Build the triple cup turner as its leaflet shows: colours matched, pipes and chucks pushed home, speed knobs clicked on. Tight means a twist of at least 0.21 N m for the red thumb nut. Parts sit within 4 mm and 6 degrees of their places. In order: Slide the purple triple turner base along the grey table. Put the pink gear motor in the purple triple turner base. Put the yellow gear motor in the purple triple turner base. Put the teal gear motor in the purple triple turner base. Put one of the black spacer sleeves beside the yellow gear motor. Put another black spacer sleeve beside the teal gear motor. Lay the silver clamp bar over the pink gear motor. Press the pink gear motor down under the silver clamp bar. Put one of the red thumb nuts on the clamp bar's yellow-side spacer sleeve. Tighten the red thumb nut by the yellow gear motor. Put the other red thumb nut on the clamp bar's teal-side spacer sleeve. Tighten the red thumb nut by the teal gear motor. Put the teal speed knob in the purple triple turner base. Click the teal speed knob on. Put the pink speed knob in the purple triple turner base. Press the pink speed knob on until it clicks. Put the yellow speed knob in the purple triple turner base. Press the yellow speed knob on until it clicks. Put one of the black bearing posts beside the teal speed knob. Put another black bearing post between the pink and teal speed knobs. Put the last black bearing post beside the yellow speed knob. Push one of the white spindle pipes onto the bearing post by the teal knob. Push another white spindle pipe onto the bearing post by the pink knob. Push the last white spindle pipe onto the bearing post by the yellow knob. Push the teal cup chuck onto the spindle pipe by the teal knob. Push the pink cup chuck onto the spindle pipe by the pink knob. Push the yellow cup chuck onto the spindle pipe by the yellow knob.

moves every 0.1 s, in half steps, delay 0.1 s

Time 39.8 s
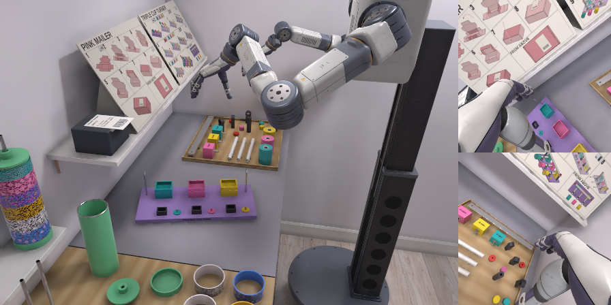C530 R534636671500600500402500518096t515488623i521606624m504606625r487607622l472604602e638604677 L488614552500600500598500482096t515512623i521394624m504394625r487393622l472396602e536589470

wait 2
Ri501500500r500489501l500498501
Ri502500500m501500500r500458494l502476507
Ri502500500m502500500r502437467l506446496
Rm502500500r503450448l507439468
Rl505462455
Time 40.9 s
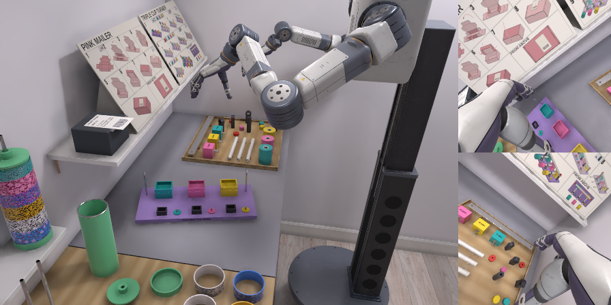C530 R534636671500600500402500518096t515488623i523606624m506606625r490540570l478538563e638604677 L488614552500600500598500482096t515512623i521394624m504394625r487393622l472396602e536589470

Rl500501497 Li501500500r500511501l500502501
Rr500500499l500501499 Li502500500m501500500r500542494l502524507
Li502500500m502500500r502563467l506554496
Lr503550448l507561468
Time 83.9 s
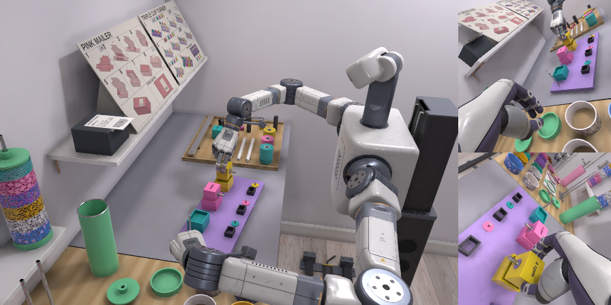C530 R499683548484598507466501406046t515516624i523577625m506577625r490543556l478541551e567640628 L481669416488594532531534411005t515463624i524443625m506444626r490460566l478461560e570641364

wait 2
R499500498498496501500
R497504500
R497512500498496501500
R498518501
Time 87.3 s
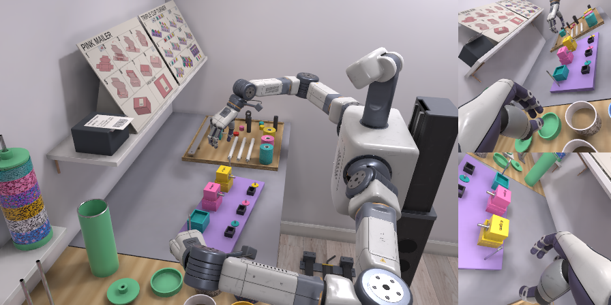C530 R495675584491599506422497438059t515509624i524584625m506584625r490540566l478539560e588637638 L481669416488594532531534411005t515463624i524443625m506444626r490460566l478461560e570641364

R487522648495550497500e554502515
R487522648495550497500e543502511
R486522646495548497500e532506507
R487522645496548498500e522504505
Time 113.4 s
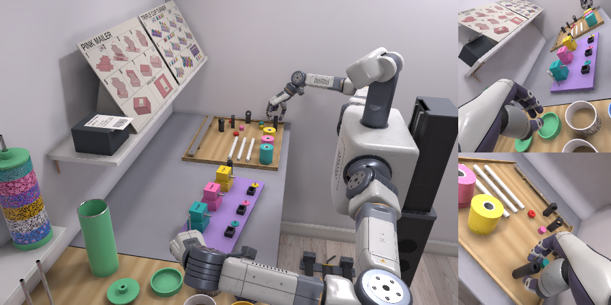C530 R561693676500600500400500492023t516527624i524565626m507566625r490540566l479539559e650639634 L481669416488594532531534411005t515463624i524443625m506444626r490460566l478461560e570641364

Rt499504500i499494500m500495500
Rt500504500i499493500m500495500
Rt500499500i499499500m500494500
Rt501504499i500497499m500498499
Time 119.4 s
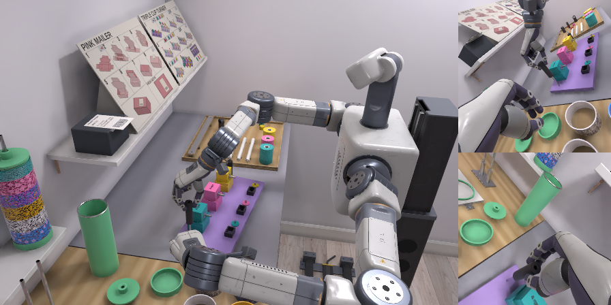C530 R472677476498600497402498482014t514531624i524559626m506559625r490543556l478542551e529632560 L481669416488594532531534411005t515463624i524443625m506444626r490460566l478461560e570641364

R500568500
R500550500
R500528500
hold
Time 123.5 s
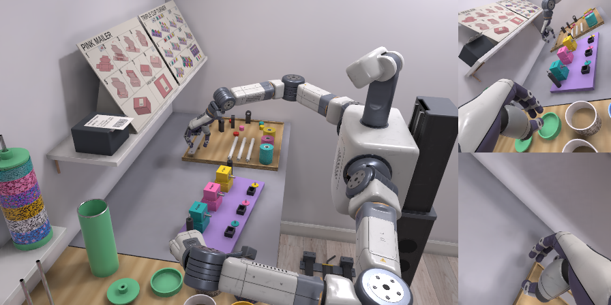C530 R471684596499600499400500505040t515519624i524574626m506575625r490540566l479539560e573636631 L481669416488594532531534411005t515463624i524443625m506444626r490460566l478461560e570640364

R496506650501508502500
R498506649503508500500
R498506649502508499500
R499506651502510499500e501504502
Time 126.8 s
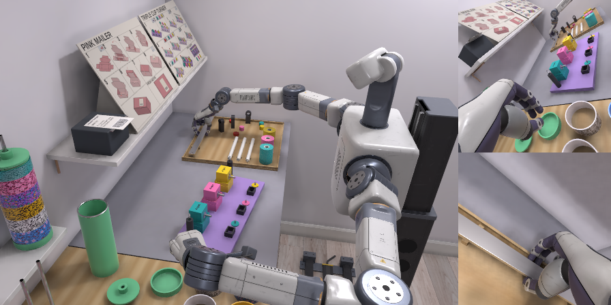C530 R470705657500600500402500518026t515524625i524565626m507565626r490540566l479539560e572647630 L481669416488594532531534411005t515463624i524443625m506444626r490460566l478461560e570641364

Rt502523493i498489496m499491496
Rr500500497l501500497
R500488500i498488497m500491497r500500497l501501498
R500470500r500500497l501501498
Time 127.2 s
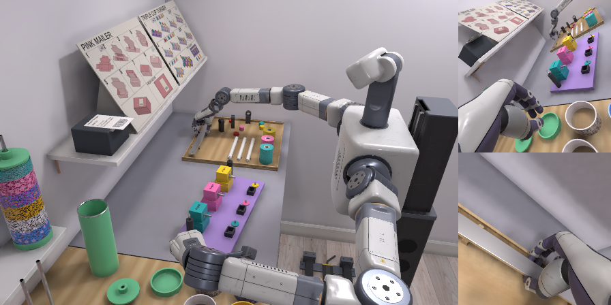C530 R470705657500600500402500518022t515526624i524564625m506564625r490540563l479539556e572647630 L481669416488594532531534411005t515463624i524443625m506444626r490460566l478461560e570641364

R500442500500502500500r500500497l500500498
R500416497
R503412469500502500500m499490496r500501497l500500498e517460512
R509432423500502500500e534460519
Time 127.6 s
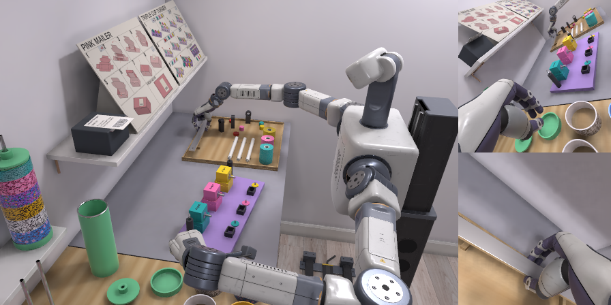C530 R470694657500600500402500519022t515527624i524564626m506564625r490540559l479540554e574642632 L481669416488594532531534411005t515463624i524443625m506444626r490460566l478461560e570641364

R516458378502504499500
R520474357502506499500r500501498l500501498
R520478351
R521482349499504498500
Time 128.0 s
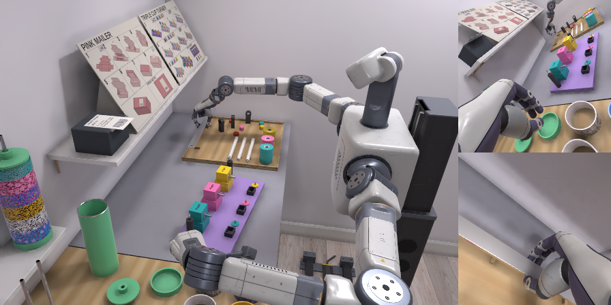C530 R473686635500600501402500522022t515527624i524564626m506564625r490541557l479541552e580637635 L481669416488594532531534411005t515463624i524443625m506444626r490460566l478461560e570641364

R521482349499504498500r499502499l500501500e491482495
R519480350500506500500
R519480347
R521482349499506498500
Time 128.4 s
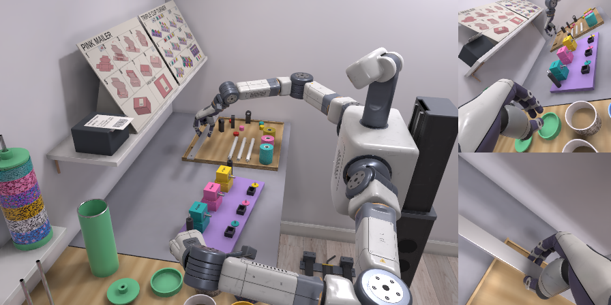C530 R477683607500600502403499525022t515527624i524564626m506564625r490543556l478542551e577634633 L481669416488594532531534411005t515463624i524443625m506444626r490460566l478461560e570641364

R519482350499504498500
R519482350499504498500e437480461
R520480351500504500500
R521480349500506500500
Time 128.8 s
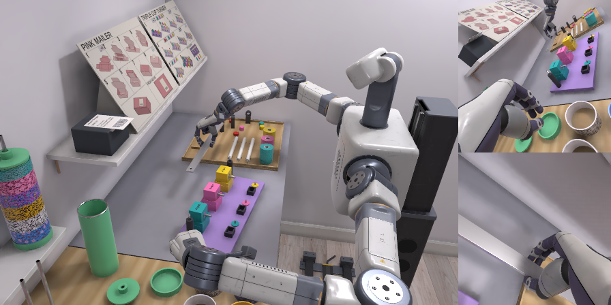C530 R481680579500600501404500527022t515527624i524564626m506564625r490543556l478542551e565631626 L481669416489594532531534411005t515463624i524443625m506444626r490460566l478461560e570642364

R519480350
R520482351500504497500e416480419
R520482351500504497500e417476408
R520482351502506499500e420476400
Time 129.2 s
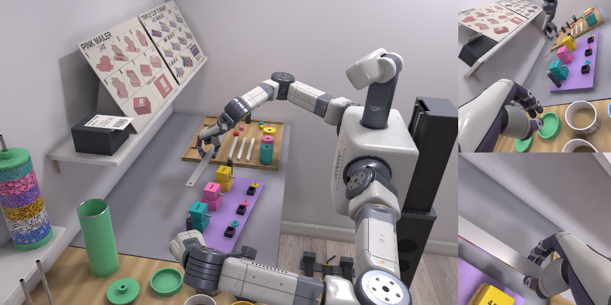C530 R484677551501600502405500530022t515527624i524564626m506564625r490543556l478542551e550628612 L481669416489594532531534411005t515463624i524443625m506444626r490460566l478461560e570641364

R518484358e428480393
R517484372500504500500e440484399
R514492400e458490421
R510508437
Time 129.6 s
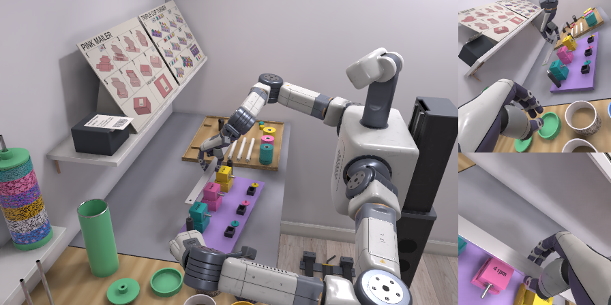C530 R488674525501600502406500533022t515527624i524564626m506564625r490543556l478542551e538625593 L481669416489594532531534411005t515463624i524443625m506444626r490460566l478461560e570641364

R504516471
R501512492
hold
hold
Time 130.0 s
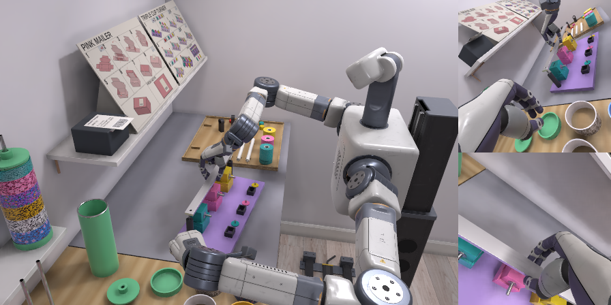C530 R489676519501600502406500534022t515527624i524564626m506564625r490543556l478542551e536626590 L481669416489594532531534411005t515463624i524443625m506444626r490460566l478461560e570641364

hold
R496504501500502503500
R494508502498502504500
hold
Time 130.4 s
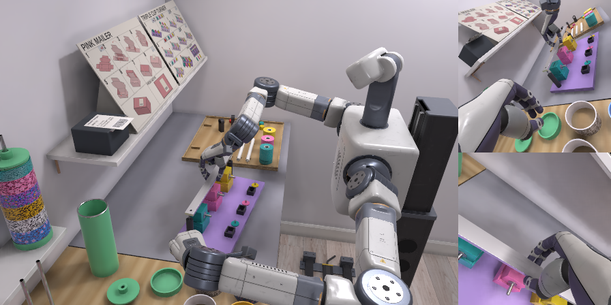C530 R488676519500600502406499534022t515527624i524564626m506564625r490543556l478542551e536627590 L481669416488594532531534411005t515463624i524443625m506444626r490460566l478461560e570641364

R498502501
R500504500
R500508500
R500510500
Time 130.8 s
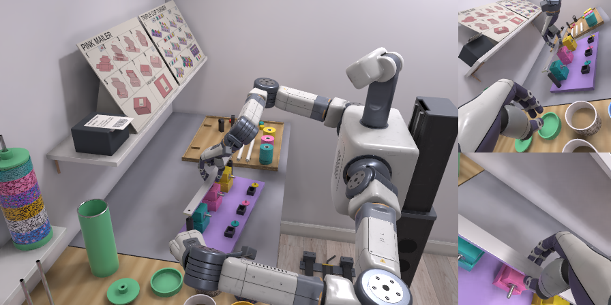C530 R488678520499600501406499534022t515527624i524564626m506564625r490543556l478542551e536628590 L481669416488594532531534411005t515463624i524443625m506444626r490460566l478461560e570641364

R500508500
hold
hold
hold
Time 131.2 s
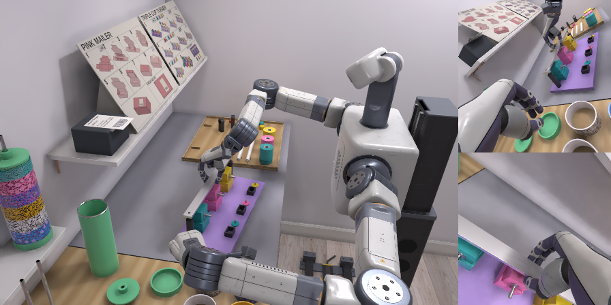C530 R488679520499600501406499534022t515527624i524564626m506564625r490543556l478542551e536628590 L481669416488594532531534411005t515463624i524443625m506444626r490460566l478461560e570641364

R502502499500500503500
hold
R503504500
hold
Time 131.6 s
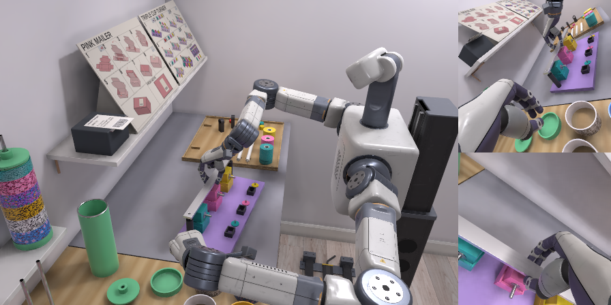C530 R488680519498600501406498534022t515527624i524564626m506564625r490543556l478542551e536629591 L481669416488594532531534411005t515463624i524443625m506444626r490460566l478461560e570641364

R501504502497500500500
R498506501494500502500
hold
hold
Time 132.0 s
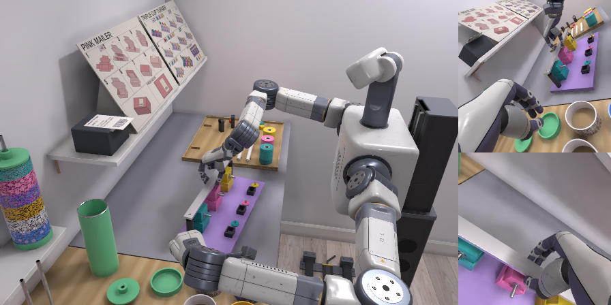C530 R488681520497600499406498534022t515527624i524564626m506564625r490543556l478542551e537630592 L481669416488594532531534411005t515463624i524443625m506444626r490460566l478461560e570641364

hold
hold
R501506502
R501512502
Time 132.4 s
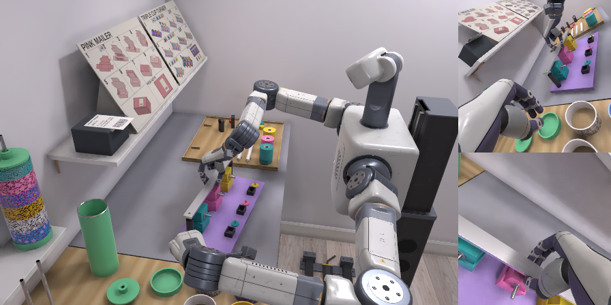C530 R488681519497600499406498534022t515527624i524564626m506564625r490543556l478542551e537630592 L481669416488594532531534411005t515463624i524443625m506444626r490460566l478461560e570641364

R501518502
R500516500
hold
Rt502521494i498487495
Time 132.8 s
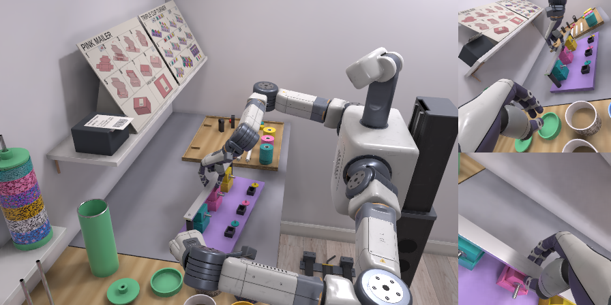C530 R488684520497600498406497534022t514527624i524564626m506564625r490543556l478542551e537632592 L481669416488594532531534411005t515463624i524443625m506444626r490460566l478461560e570641364

hold
hold
R500506500t501511497i499493498m500495498
Rt500501500i500500501m500500501
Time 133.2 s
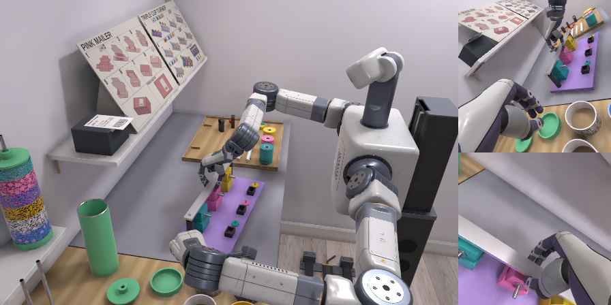C530 R488684520497600498406498534022t514527624i524564625m506564625r490543556l478542551e537632592 L481669416488594532531534411005t515463624i524443625m506444626r490460566l478461560e570641364

Rt500498500i500502500m500502500
Rt500496500i500504500m500504500
Rt500492500i500512500m500510500r500499502l500499501
Rt501492500i500512500m500511500r501497503l501498505
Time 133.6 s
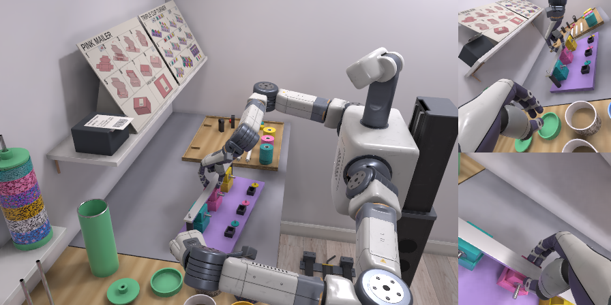C530 R488684520497600498406497534028t514523624i524566626m506567625r490543556l478542551e537632592 L481669416488594532531534411005t515463624i524443625m506444626r490460566l478461560e570641364

Rt501496500i500508499m500511500r500498506l500499503
Rt501500500i500501499m500505500r500499504l501498503
Ri500498500m500499500l501498503
Rt500501500r500500502
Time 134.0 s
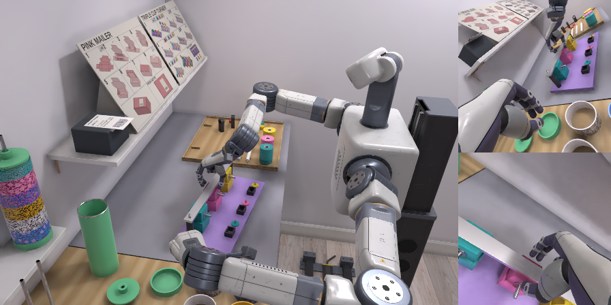C530 R488684520497600499406498534044t515518624i524576625m506578625r490540561l478539555e537632592 L481669416488594532531534411005t515463624i524443625m506444626r490460566l478461560e570641364

R500490500r500500502l500500502
R500470500r500500502l500500502
R501438504r500500502e505464503
R502406509r500500502e511444507
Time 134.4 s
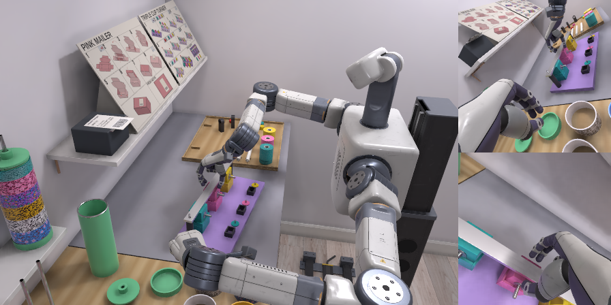C530 R488681520497600499406498534042t515518624i524575626m506575625r490540564l479538558e537629592 L481669416488594532531534411005t515463624i524443625m506444626r490460566l478461560e570641364

R507410541r500500502l500501501
R515450588499502498500
R523498632500504497500
R525522653e585520622
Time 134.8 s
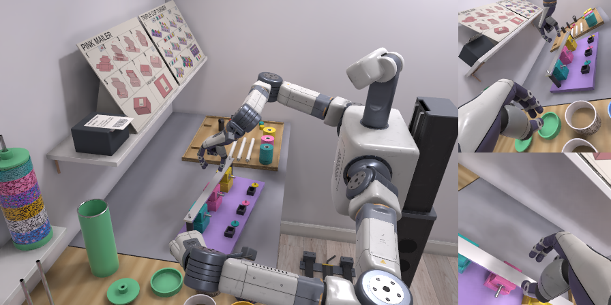C530 R490668530497600498406498535042t515518624i524575626m506575625r490540566l478539560e544624604 L481669416488594532531534412005t515463624i524443625m506444626r490460566l478461560e570641364

R526530652502502499500e595522616
R525532650502504499500e604524608
R525532647e610528596
R525532650e615528584
